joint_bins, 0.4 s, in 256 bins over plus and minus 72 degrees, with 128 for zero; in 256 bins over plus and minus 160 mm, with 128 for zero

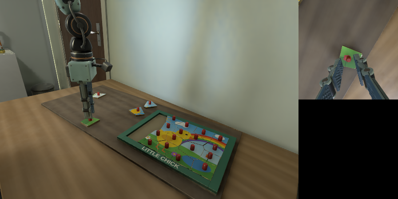R joints -30 41 -16 126 36 18 23, 394 103 780, 0 0 -100, -65 -76 -1, 28. Torso joints 358. Base. Camera 168 -403 1061, 67 62 -41, 69 -72 4

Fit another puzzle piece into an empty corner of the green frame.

131 132 131 127 130 125 126 51 128 128 128 128
